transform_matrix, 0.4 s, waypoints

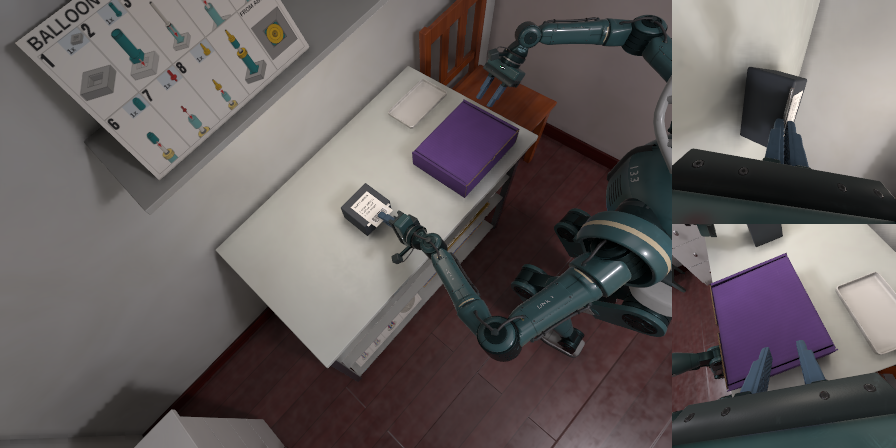R 584 -94 145, 13 63 -77, 98 -19 1, 35. L 597 402 82, 94 -3 -33, 33 0 94, 3. Base. Camera 138 767 1247, 43 -19 -88, -72 -67 -20
right matrix: 0.145 0.981 0.129 0.584 0.754 -0.194 0.628 -0.094 0.641 0.006 -0.767 0.145; gripper: 0.035
left matrix: 0.029 0.334 0.942 0.597 1.000 0.000 -0.031 0.402 -0.011 0.942 -0.334 0.082; gripper: 0.003
base: 0.000 0.000 0.000

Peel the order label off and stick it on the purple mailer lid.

left matrix: 0.026 0.342 0.939 0.597 1.000 0.003 -0.029 0.402 -0.012 0.940 -0.342 0.078; gripper: 0.000
